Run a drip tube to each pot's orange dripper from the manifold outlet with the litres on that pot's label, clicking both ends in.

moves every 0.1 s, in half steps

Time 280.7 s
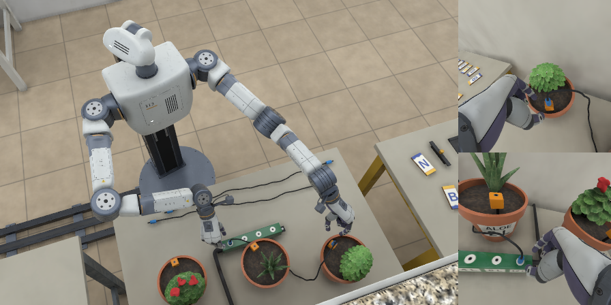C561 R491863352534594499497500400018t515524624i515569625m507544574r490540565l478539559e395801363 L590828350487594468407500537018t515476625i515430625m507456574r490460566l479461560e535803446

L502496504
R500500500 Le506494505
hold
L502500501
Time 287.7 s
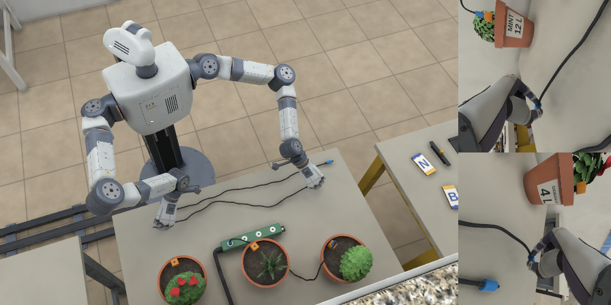C561 R428873369446583486513493401002t515535624i516559625m506545563r490543556l478541551e399785363 L590876416555583512471505595004t515467624i516442626m507455563r490458556l478458551e552822515

R561440461497512462500 L470462466483492535500r499498499
R568438462497512462500t503518493i504482492 L467462461484492536500
R575438463497512462500t503519493i503481492e482466501 L461468459484492536500
R580438464497512462500e490468503 L459468455483490535500
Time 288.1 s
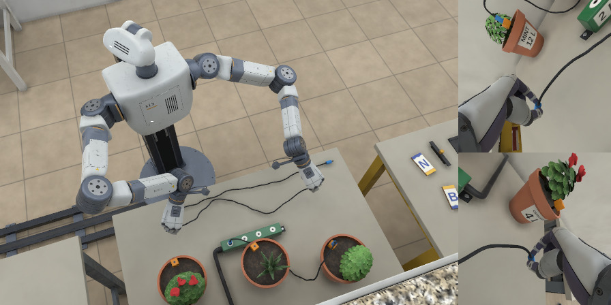C561 R443862362469594489503489401002t515535624i516558625m506545563r490543556l478541551e392778362 L582869408532595504464508593004t515467624i516442626m507455563r489457556l478458551e553820512

R584438464497510462500t503520493e499474504 L454472451484490533500
R587440467497510462500t503520492e506480505 L454474448484492533500
R592440468497510462500 L452476447483492535500
R593442469496512463500 L450480448483492535500
